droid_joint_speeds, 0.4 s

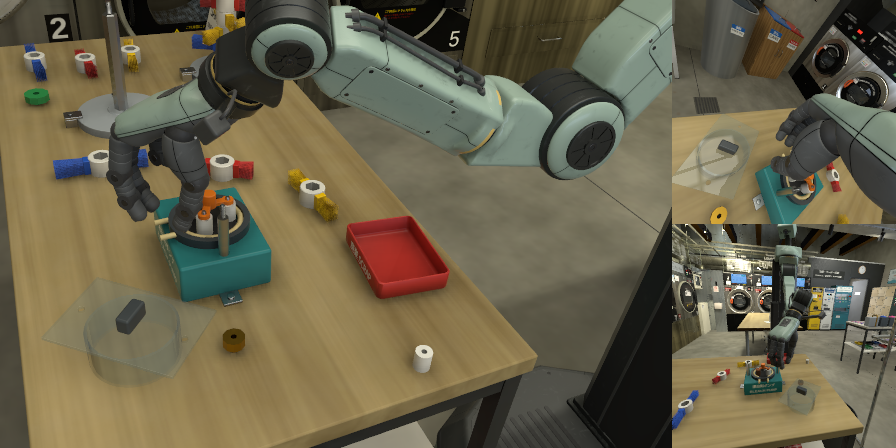R joints 4 33 85 -26 -87 38, 755 -121 145, 4 -3 -100, 67 -74 4, 28, tips 19 32 149, 30 80 150, 8 80 150, -13 49 80. Torso joints 650. Camera 837 472 567, -35 -72 -59, -92 39 8

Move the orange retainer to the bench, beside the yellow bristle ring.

[0.21, -0.16, 0.36, -0.07, -0.22, 0.00, 0.75, 0.000, 0.000, 0.000, 0.000, 0.000, 0.000, 0.000, 0.000, 0.000, 0.000, 0.000, 0.000, 0.000]
